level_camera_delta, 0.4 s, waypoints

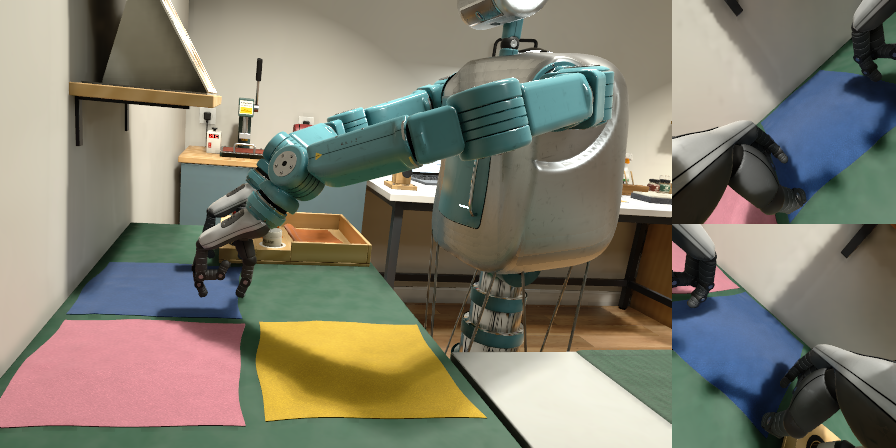R -186 294 951, 1 100 -4, -98 1 -18, 26, tips 15 18 125, 15 75 125, 7 43 74. L -153 297 762, 0 100 4, 98 -1 17, 26, tips 15 -18 124, 15 -76 126, 6 -44 74. Base. Camera 1131, 2 22 97, 100 -9 0

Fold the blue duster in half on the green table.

R500500500500500500501t500500500i499500500m500500499 L500500500500500500499t500500500i500500500m500500500 B559500500
